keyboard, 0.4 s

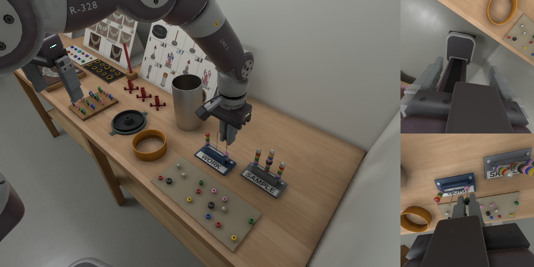R 72 470 463, 0 100 -1, 75 -1 -66, 11. L -321 299 449, 0 100 0, 93 0 -37, 94. Base. Camera 592, -1 70 71, 100 1 0

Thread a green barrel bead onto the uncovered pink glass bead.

R> f16 x2
